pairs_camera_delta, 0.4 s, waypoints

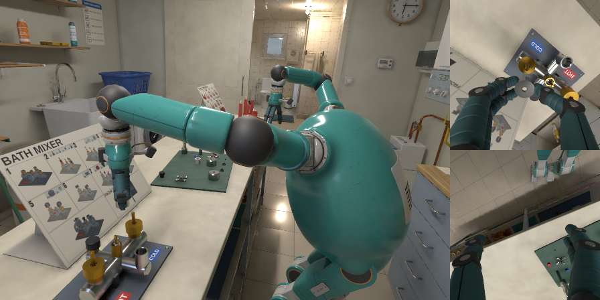R 231 -124 1318, -4 94 34, -57 25 -78, 126, tips 0 -75 146, 12 74 147, -12 74 147. L -247 118 665, -6 94 34, 34 34 -88, 22, tips 0 21 145, 12 -18 146, -12 -18 146. Base. Camera 501, 5 -94 -33

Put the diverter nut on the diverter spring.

R: position x=+0 y=+0 z=+0 | L: position x=-4 y=+29 z=-64 rotation rx=+1.3 ry=-26.7 rz=-9.3 grip=-15 thumb thumb_x=+0 thumb_y=-22 thumb_z=-10 index index_x=+0 index_y=+17 index_z=-7 middle middle_x=+0 middle_y=+17 middle_z=-7 | base forward=+0 left=+0 turn_left=+0.0
